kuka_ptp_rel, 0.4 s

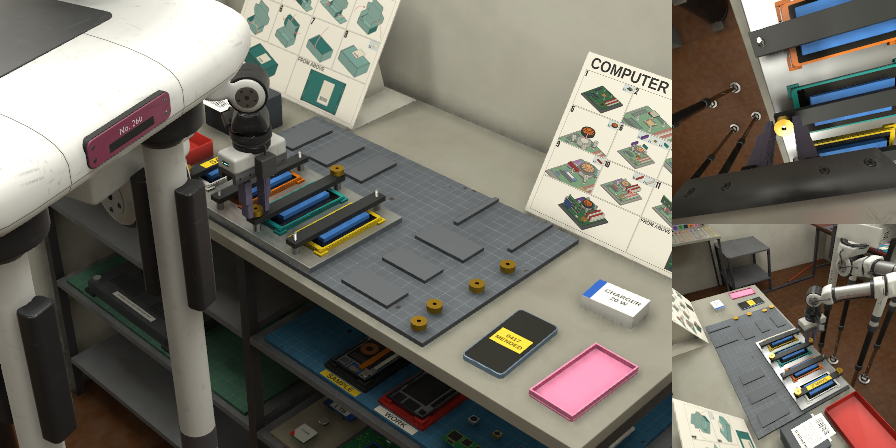R joints -74 107 99 137 85 72 -133, 566 42 920, 0 0 -100, 95 -30 0, 25. Torso joints 673. Base. Camera -774 -891 1929, 73 42 -54, 49 -87 -2

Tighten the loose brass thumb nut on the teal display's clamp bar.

PTP_REL {A1 -0.15, A2 -1.41, A3 -0.59, A4 0.05, A5 0.77, A6 1.46, A7 47.46}
GRIP(13.2)
